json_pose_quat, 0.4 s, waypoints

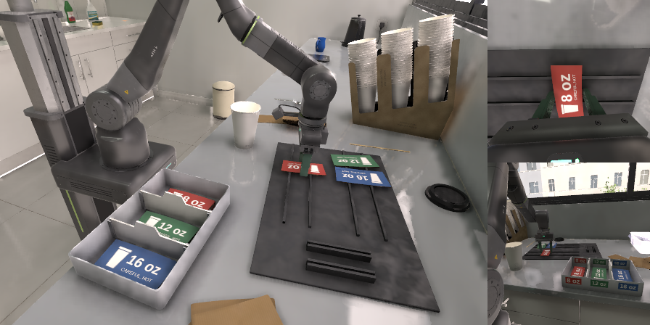R 617 41 24, 0 0 -100, -17 99 0, 56. Base. Camera 630 -626 448, -22 80 -55, 96 29 4
{"arm": {"position": [0.617, 0.041, 0.024], "rotation": [0.002, -0.084, 0.996, 0.001], "gripper": 0.056}, "base": [0.000, 0.000, 0.000]}

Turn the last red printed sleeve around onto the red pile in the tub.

{"arm": {"position": [0.616, 0.040, 0.040], "rotation": [0.001, -0.075, 0.997, 0.001], "gripper": 0.053}}
